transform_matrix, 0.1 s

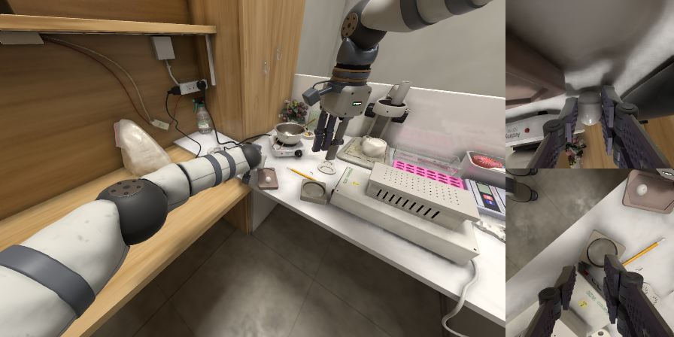R 480 -234 941, 0 0 -100, 100 9 0, 30. L 692 -93 776, 78 -23 -58, 39 91 17, 25. Camera 147 -10 1157, 78 -10 -61, -12 -99 0
right matrix: -0.094 0.996 -0.001 0.480 0.996 0.094 0.001 -0.234 0.001 -0.001 -1.000 0.941; gripper: 0.030
left matrix: -0.488 0.385 0.783 0.692 0.355 0.907 -0.225 -0.093 -0.797 0.169 -0.579 0.776; gripper: 0.025

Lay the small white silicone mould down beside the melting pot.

right matrix: -0.093 0.996 -0.001 0.480 0.996 0.093 0.001 -0.234 0.001 -0.001 -1.000 0.941
left matrix: -0.487 0.385 0.784 0.692 0.355 0.907 -0.226 -0.093 -0.798 0.168 -0.578 0.776; gripper: 0.041
